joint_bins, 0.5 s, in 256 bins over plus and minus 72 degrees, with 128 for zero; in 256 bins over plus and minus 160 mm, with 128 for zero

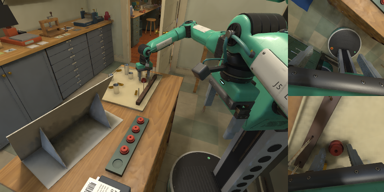R joints 88 82 -104 110 -96 75 -79, 469 -491 35, 0 0 -100, 96 29 0, 52. L joints 111 54 -72 136 124 -104 88, 332 207 330, 0 0 -100, 0 -100 0, 110. Torso joints 649. Base. Camera 556 487 614, -8 -80 -60, -100 7 3

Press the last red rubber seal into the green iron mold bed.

128 128 128 128 128 128 128 35 128 128 128 128 128 128 128 255 128 128 128 128
